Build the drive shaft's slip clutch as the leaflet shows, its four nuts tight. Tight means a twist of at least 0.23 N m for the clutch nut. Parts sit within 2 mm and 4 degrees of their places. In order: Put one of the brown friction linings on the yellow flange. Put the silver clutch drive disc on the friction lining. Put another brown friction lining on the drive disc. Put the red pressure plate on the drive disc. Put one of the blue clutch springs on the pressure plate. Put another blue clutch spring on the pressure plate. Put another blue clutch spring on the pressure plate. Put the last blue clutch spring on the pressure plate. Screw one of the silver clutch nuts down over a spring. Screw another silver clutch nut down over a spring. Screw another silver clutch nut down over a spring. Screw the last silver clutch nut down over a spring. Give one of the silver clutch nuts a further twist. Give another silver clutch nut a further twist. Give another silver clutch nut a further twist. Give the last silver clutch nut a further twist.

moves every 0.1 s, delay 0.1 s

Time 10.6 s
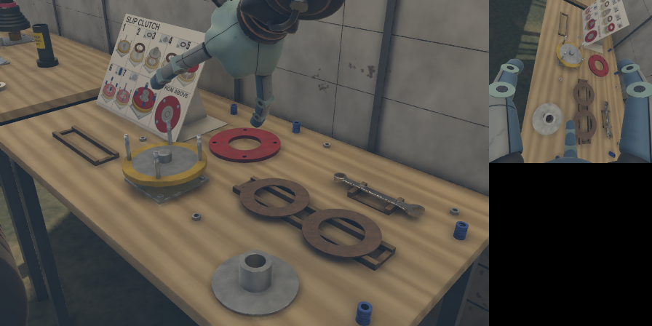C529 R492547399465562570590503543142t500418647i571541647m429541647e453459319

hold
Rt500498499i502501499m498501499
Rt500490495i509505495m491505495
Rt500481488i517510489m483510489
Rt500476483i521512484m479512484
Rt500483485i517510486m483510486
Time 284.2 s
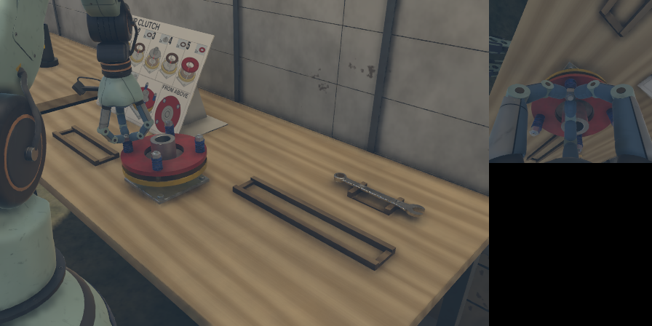C529 R438608478500600500562500578012t500485632i512507632m488507632e439482419

Rt500510493i484491488m515492488
Rt500512492i482490486m517491486
Rt500513491i481489484m519490484
R500500500500501500500t500514490i480488483m520489483
R500500500500508500500
R500500500500516500500
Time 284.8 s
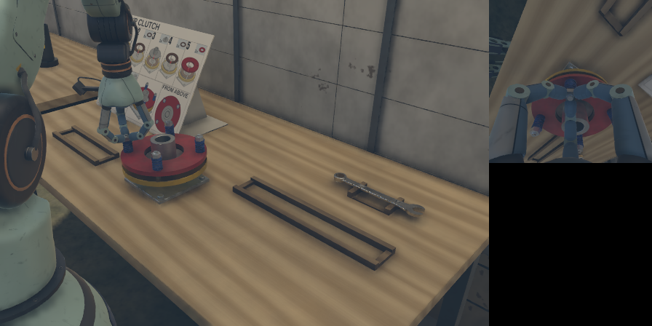C529 R438608478500600500564500576012t500486632i512507632m489507632e439482419

R500500500500520500500
R500500500500521500500t500514489i478489481
R500501501500522500500
R499501501500521500500i476491481m517486482
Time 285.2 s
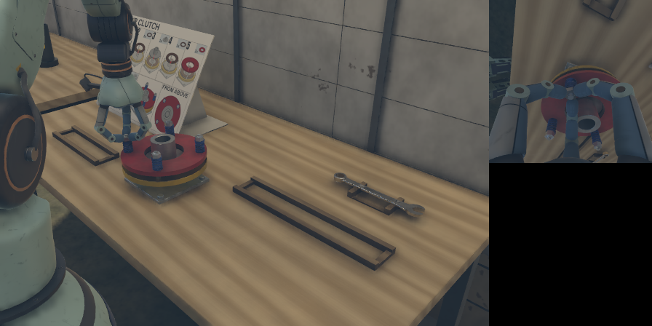C529 R438608478500600500584500555013t500485633i515505633m490509633e439482419

R499501501500516500500
R499501501500510500500
R500501501500508500500i474493480m516483481
R500501501500508500500
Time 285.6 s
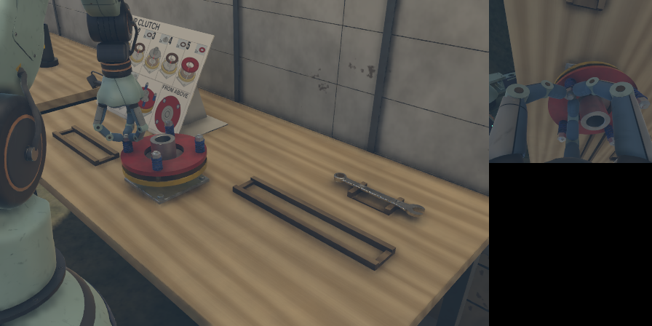C529 R438608478500600500593500537014t500485633i516504633m491511633e439482419

R500501501500508500500
R500501501500507500500i474495480m516482481
hold
Ri473496480m515480480
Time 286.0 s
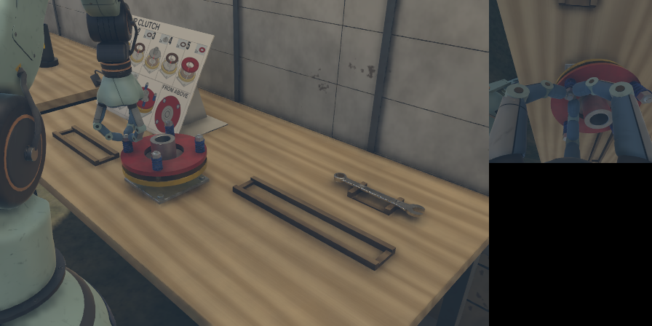C529 R438608478500600500596500528014t500485632i515503633m491511633e439482419

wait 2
Rt500508494i487496491m510491491
Rt500501500i500499500m501500500
Rt500498500i502500500m499501500
Rt500496500i504502500m496502500
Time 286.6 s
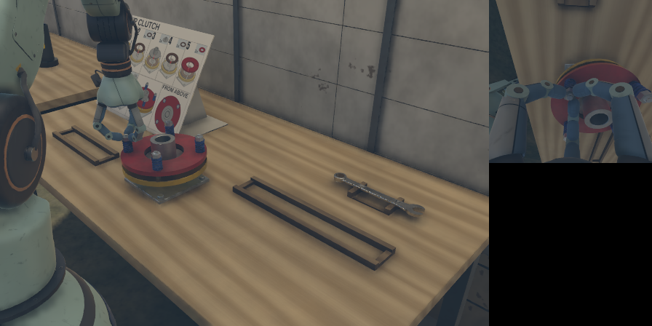C529 R438608478500600500596500527014t500484632i514504633m491511633e439482419

Rt500495500i505503500m495502500
hold
Rt500499500i502503500m496500500
Ri499503500m497498500
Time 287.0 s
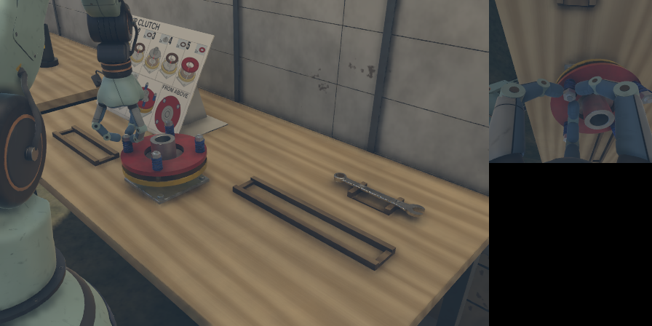C529 R438608478500600500596500527024t500479632i519506633m486513633e439482419

R500500500500491500500i498503500m497498500
R499500500500475500500m498498500
R499500500500463500500
R500500500500459500500
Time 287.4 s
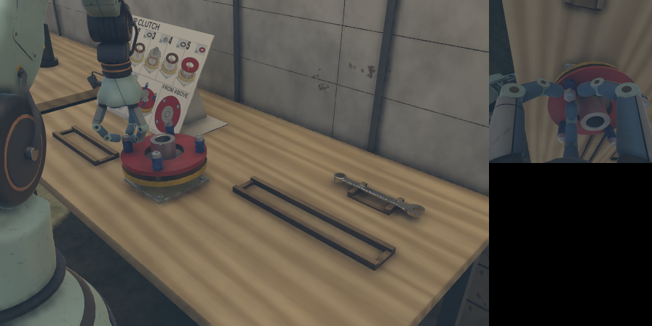C529 R438608478500600500590500543025t500479632i518509633m483511633e439482419

R500500500500468500500t500505501i495498500m504497500
R500500500500485500500t500505501
Rt500505500i495498500m505497500
Rt500505499i495497499m505497499
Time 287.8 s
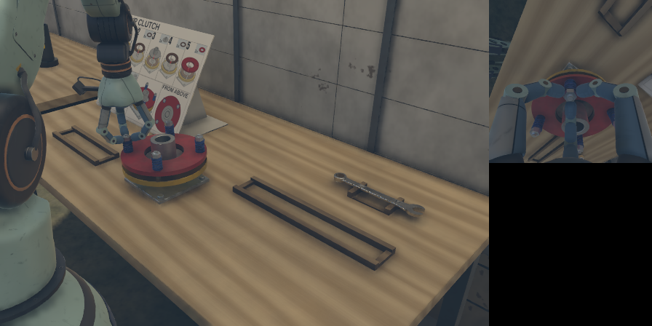C529 R438608478500600500563500578018t500483633i515508633m485509633e439482419

Rt500500499i495497499m505497499
Rt500503497i495497496m505497496
Rt500509493i488493490m512493490
Rt500515489i481489482m519489482
Rt500515489i480489482m520489482
